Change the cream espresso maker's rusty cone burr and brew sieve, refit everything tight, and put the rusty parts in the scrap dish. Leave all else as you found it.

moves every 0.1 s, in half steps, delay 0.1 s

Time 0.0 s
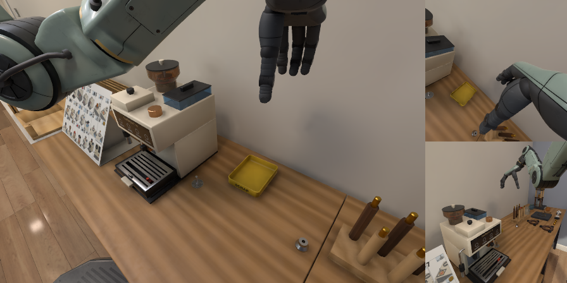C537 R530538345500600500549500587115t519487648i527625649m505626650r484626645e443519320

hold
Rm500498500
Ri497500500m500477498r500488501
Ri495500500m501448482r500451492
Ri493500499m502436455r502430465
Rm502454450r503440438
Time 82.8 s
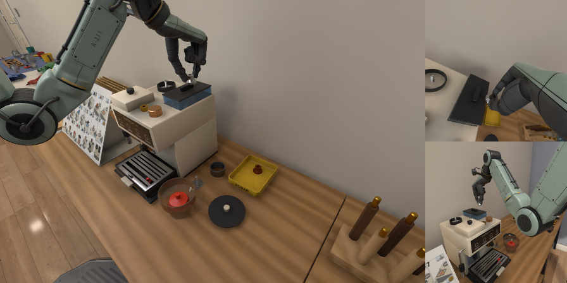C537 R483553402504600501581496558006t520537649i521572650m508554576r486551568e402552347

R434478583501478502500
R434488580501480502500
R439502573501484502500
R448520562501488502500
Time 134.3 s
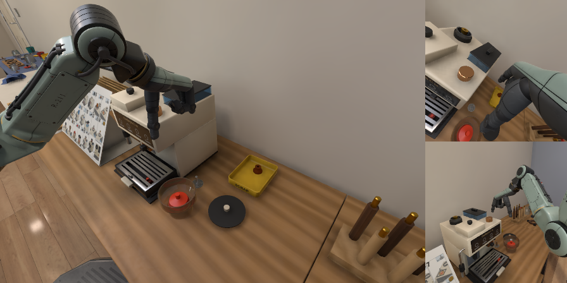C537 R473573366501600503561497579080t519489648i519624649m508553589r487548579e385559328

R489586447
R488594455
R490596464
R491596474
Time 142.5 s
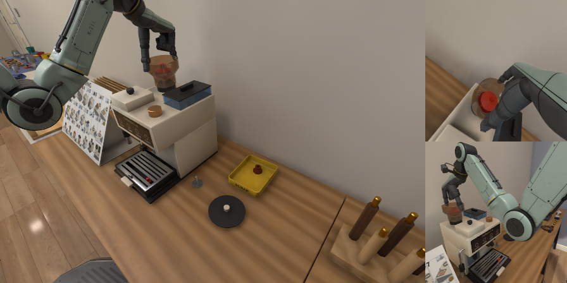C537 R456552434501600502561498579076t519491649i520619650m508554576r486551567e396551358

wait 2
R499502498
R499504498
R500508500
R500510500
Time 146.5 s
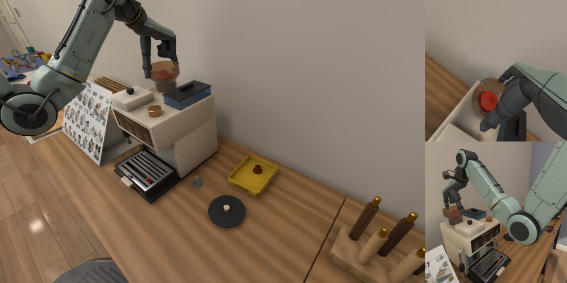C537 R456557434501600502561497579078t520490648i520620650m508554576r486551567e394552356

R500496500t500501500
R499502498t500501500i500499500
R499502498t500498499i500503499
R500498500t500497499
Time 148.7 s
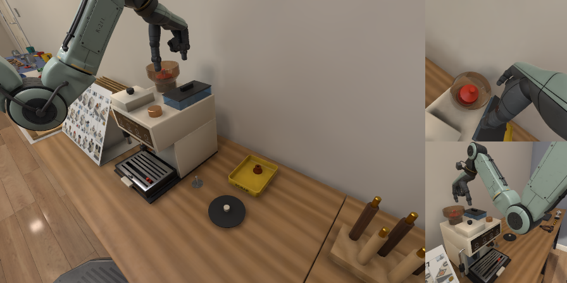C537 R467549424501600502561498579067t520495649i520610650m508552589r487548579e403549356

R565528419500498500500t500511500i500490500
R562532416t500511500i500489500
R559534415500498497500t500511500i500489500
R554540415t500510500i500489500
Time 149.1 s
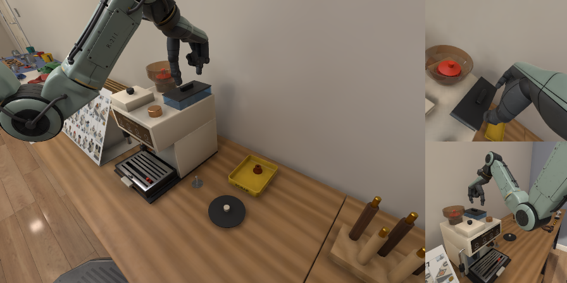C537 R484556404500600503560498580044t520510649i520595650m508552589r487548579e407550347

R548546415t500510500i500495500
R543548414500498500500t500510500i500496500
R540552414t500502499i500495499
R537558416t500509498i501486497m500500497r500500498
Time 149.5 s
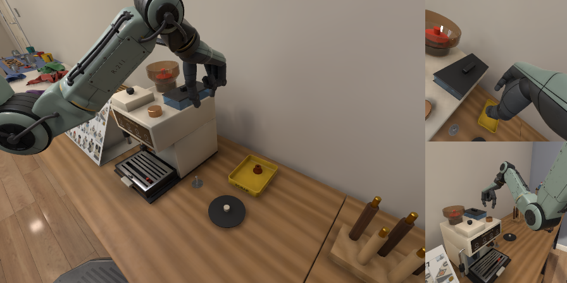C537 R494564388501600503559497581030t520521649i520588650m508552589r487548579e408551338

R532562418499498498500t500501500i499500500m500500501r500500501
R528566421t500501500i499501500m500500501r500500501
R523572425t500499501i499507502
R519578429
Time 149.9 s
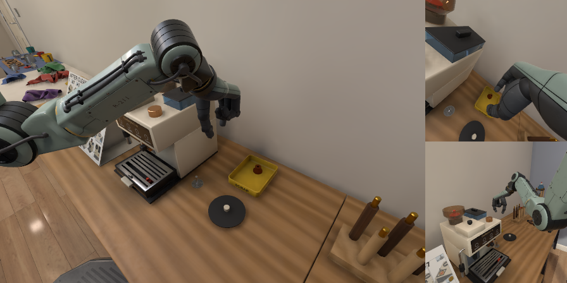C537 R502580367501600503558497582024t520525648i520584649m508552589r487548580e407552330

R515584435500498497500i500502500
R512588440
R508594448
R505598459500500500500
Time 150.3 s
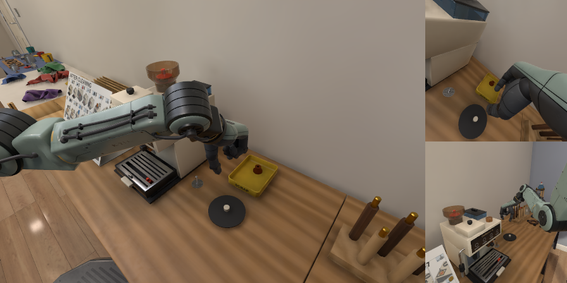C537 R505599353502600504557496582025t520525649i520586650m508552589r487548580e406553325

R503600469
R500596479499498498500
R501576489
R502550496
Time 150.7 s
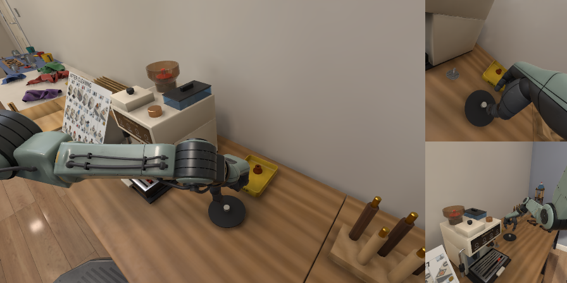C537 R505621347501600504556496583025t520525649i520586650m508552589r487548580e407552322

R500524500
hold
hold
hold
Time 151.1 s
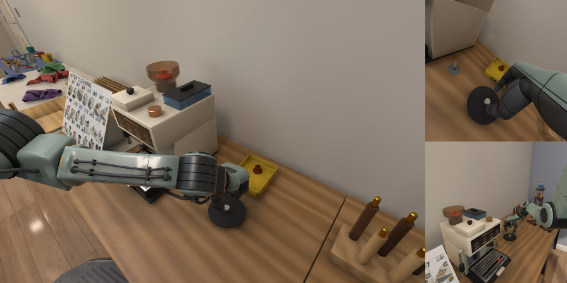C537 R506626347502600503556496583025t520525649i520586650m508552589r487548580e408552322

R500522500t500502500
R501542502t500506500i500497500
R500542503
R501532502t500505500i500497500
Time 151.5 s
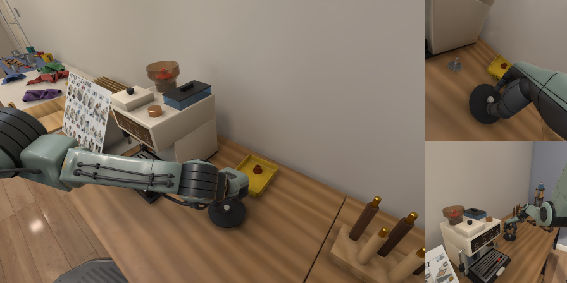C537 R506631347501600503556496583021t520529649i520585650m508552589r487548580e410551322

R500518500t500504500i500496500
Rt500504500
Rt499504500i500496500
Rt499504500i500496500
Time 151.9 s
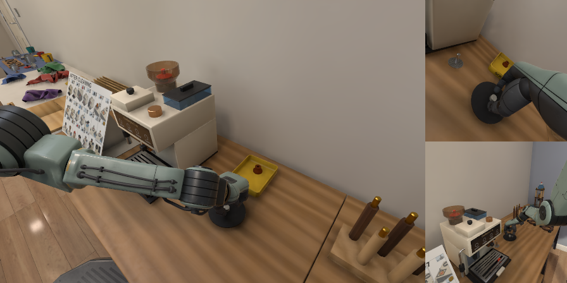C537 R506635347502600503556496583014t520534649i520581650m508552589r487548580e411550322

R500502500t500504500
Rt500504500i500496500
Rt500505500i500496500
Rt500505500i500496500
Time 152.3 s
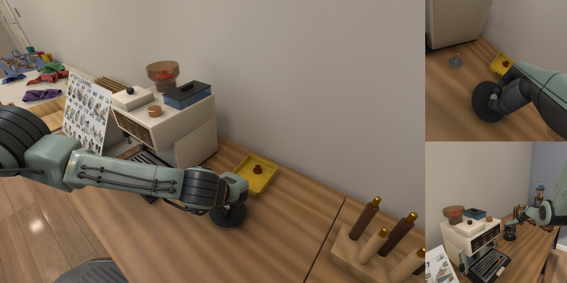C537 R506635347502600503556496583007t519539649i521577650m508552589r487548580e411550322

Rt500505500i500496500
Rt500502499i500498499
R500502500t501507498i501493498m500500498r500500498
Rt501513496i502487496m500500496r500500496
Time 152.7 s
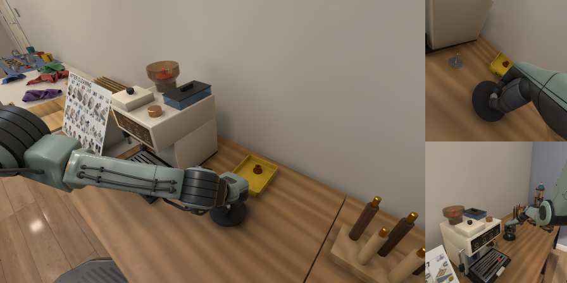C537 R506635347502600503556496583003t519541649i521575650m508552589r487548580e411550322

Rt501515495i502486496
Ri502486496m500500496r500500496
Rm500500496r500500497
Rm500500496r500500497
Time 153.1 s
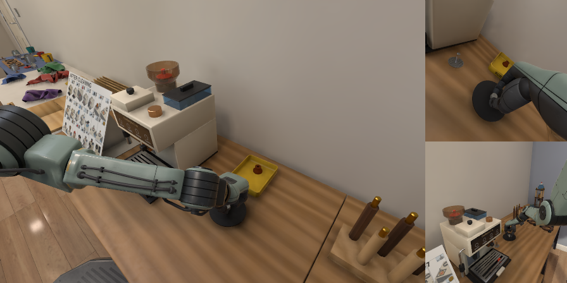C537 R506635347502600503556496583001t519543648i521574650m508552585r487549575e411550322

R500498500m500500496r500501497
R500488500
R497476500m500500496r500501497
R498460501
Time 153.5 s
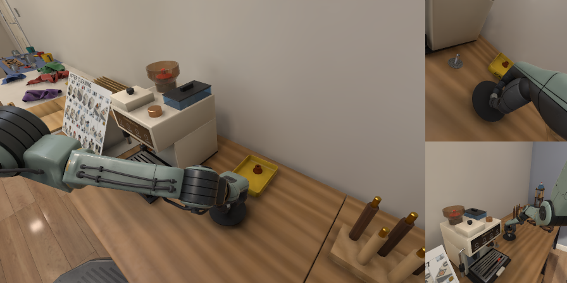C537 R506633347502600503556496583001t519543648i521574650m508552580r487550572e411550322

R498446501m500501497r500501497
R500424503
R497408505
R496398508500502500500t502514495i502485495m500501499r500501499
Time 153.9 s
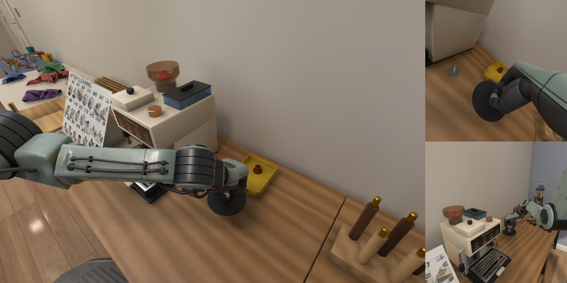C537 R505619347502600503556496583002t519543648i521574650m508553577r487551568e407552323

R493398511
R490398516
R490398522
R488400526501502502500
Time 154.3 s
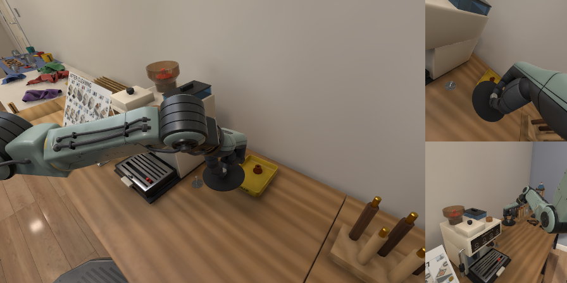C537 R504597350503600503557496582002t519543648i521574650m508554576r486551568e404553324

R486400530
R480404535
R478406542500500503500
R473412549
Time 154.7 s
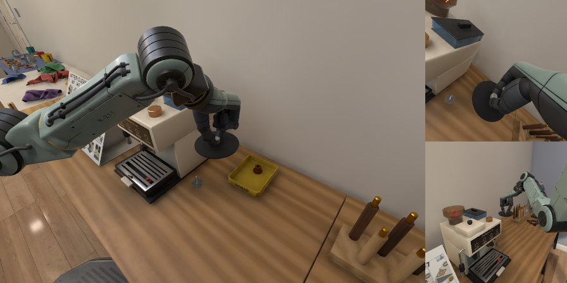C537 R500576357503600503558496582002t519543648i521574650m508554576r486551568e405553326

R470416554501502502500
R467424563
R463430568
R459438572
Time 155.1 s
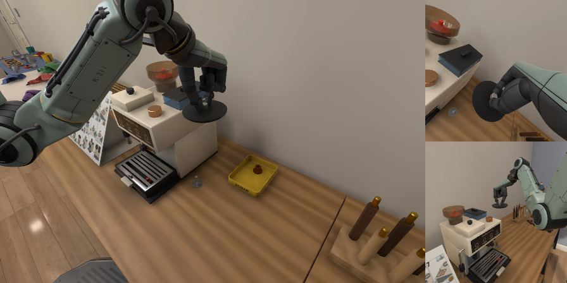C537 R493558370502600503559496581002t519543648i521574650m508554576r486551568e408552330

R457446576500502500500
R455454583
R453462584
R452472585501500502500
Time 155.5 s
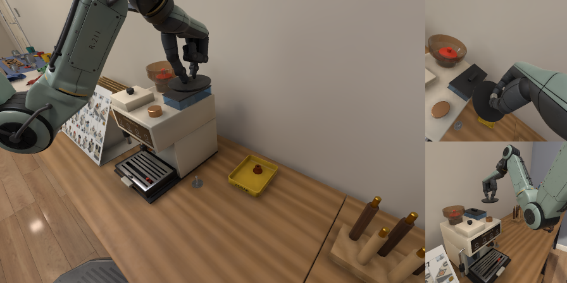C537 R483546387503600503560496580002t519543648i521574650m508554576r486551568e409551338

R450480587501502502500
R450488590
R449494591
R447500589
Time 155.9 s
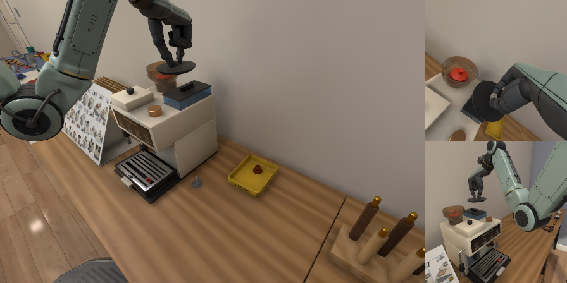C537 R472543406502600503561496580002t519543648i521574650m508554576r486551568e406550347

R449504588
R452510585501502502500
R455514580
R464514562
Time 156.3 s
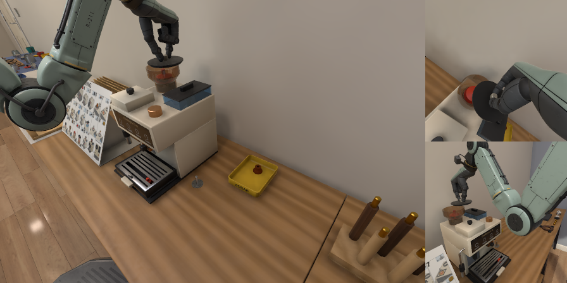C537 R461544426501600503561497579002t519543648i521574650m508554576r486551568e401550356

R477510541502500499500
R488504520
hold
hold
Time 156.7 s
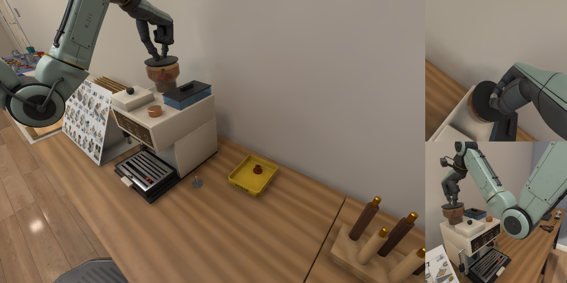C537 R456546434502600503561496579002t519543648i521574650m508554576r486551568e398549360

hold
R499510498
R499518498
R499520498
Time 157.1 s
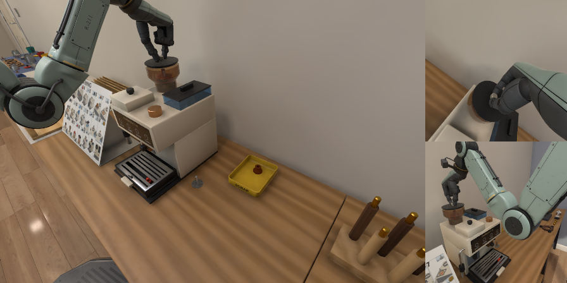C537 R456548433502600503561496579002t519543648i521574650m508554576r486551568e397550359

R499516498
R500508500
hold
R500502500
hold
Rt502511497i502489497
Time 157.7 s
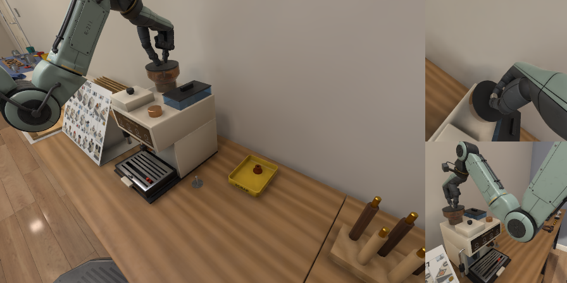C537 R456550433502600504561496579002t519543648i521574650m508554576r486551568e396551358

R500504500t501504499i501496499
Rt500499500i500501500
hold
R500500500t500499500
R501486502t500499500i500501500
R500470500t500497500i499503500
R492460491t500490500i499507500m500499503r500499503
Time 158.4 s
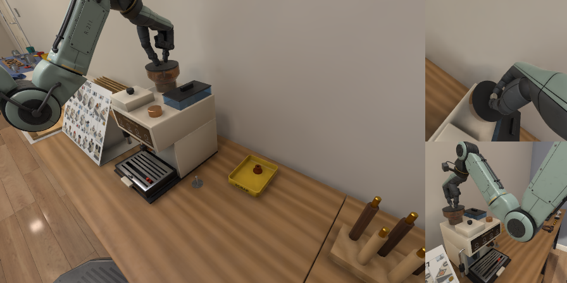C537 R456549433502600503561496579006t519540648i521576650m508554576r486551568e396551358

R482462481t500487500i499510500m500499504r500498507
R466474466t500487500i499511500m500499509r500497508
R452488449498498501500t500491500r500498508
R440508435i500503500m500500507
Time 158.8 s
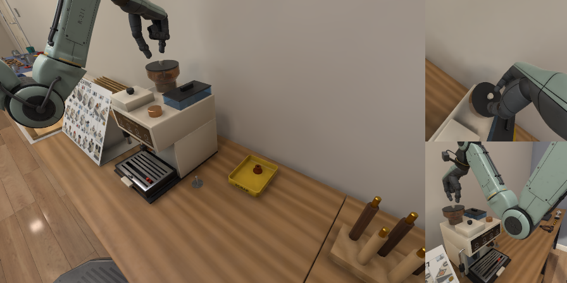C537 R452542429502600504561496579022t519528648i520586650m508553581r487549574e397550359

R432524429500498500500m500500505r500500503
R436540434500498500500i500499500m500500503
R446550443498498501500m500500502r500500501
R465550462
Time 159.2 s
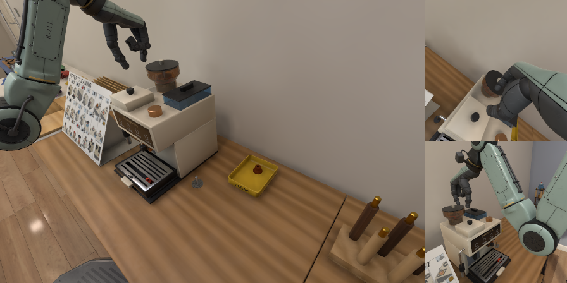C537 R440545416503600504560495580028t519524648i520589650m508553588r487548579e385557346

R482542481498498501500
R493524495
hold
R500502500
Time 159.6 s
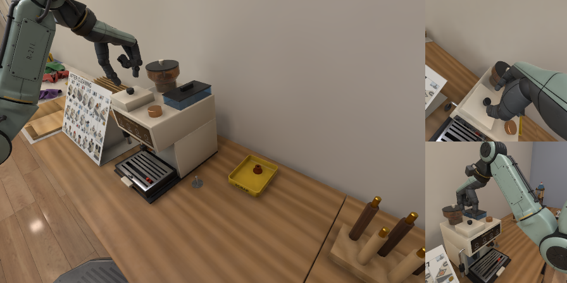C537 R433555409502600504559496580028t519523648i520589650m508553589r487548580e376560337

hold
R500502500t500501500i500498500
R500520500t500504500i500495500
R503538500
R503540500t500504500i500495500
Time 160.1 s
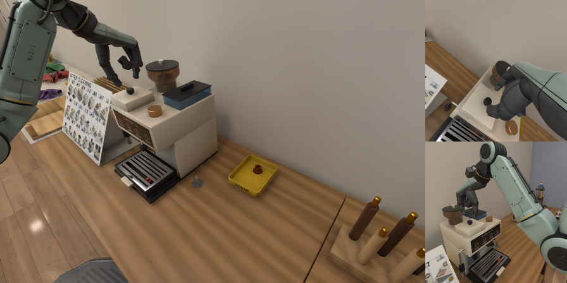C537 R433557409502600503559496581026t519525648i520587650m508553589r487548580e375560336

R500532500t500503500i500495500
R500518500t500503500i501495500
R500506500t500503500i501495500
Rt500503500i501495500
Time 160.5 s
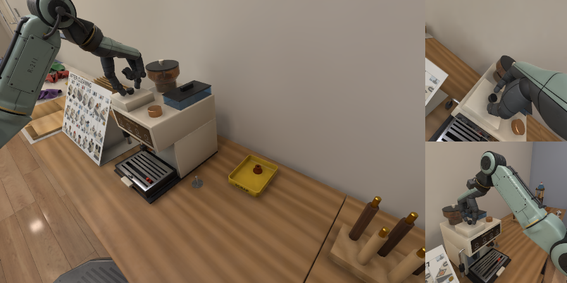C537 R434563409502600503559496581020t519528648i520582650m508553589r487548580e372561332

Rt500504500i500495500
Rt500504500i500495500
Rt500504500i500495500
R500502500t500504500i501495500
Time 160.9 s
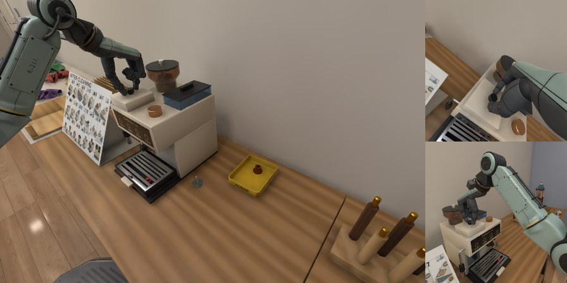C537 R434564409502600503559496581013t520532648i521576650m508553589r487548580e371561332

Rt500504499i501495498
Rt501512497i502488496m500500497r500501497
Rt502520494i503480493m500500496r500500496
Rt502522493i503479492
Rt502523493i504478492m500500496r500500497
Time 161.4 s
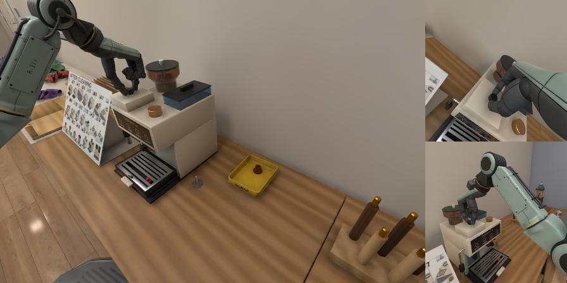C537 R434564409502600503559496581008t520535648i521572650m508553587r487549577e371561332

Rm500500496r500500497
Rm500500496r500500497
Rm500500496r500501497
Rm500500496r500501497
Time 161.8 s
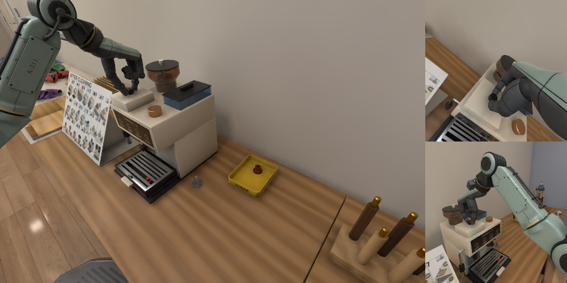C537 R434564409502600503559496580008t520535648i522572650m508553582r487548573e371561332

hold
R500488500m500500497r500501497
R500476500
R500464500t503522493m500501498r500501498
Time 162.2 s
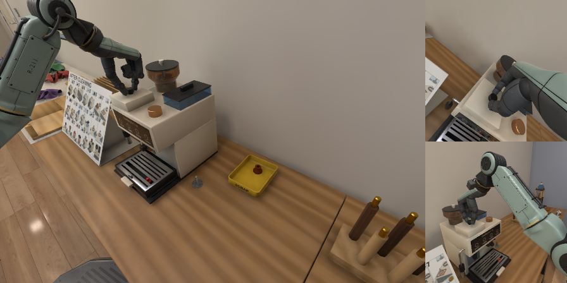C537 R434563409502600503559496580008t520535648i522572650m508553578r487550570e372561332

R500458497
R507460489r500501499
R516466476
R532472452500502500500
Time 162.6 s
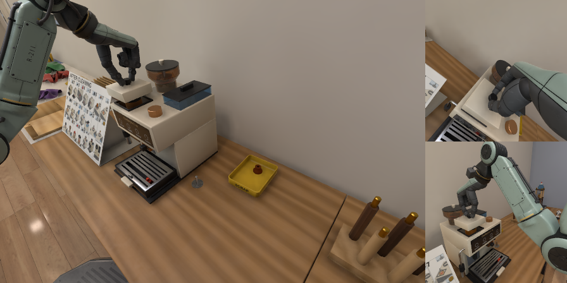C537 R434555408502600504559496581008t520536648i522572650m508554576r486551568e376560336

R544478431
R552484416498502501500
R556490411498502501500
R558498411500504500500
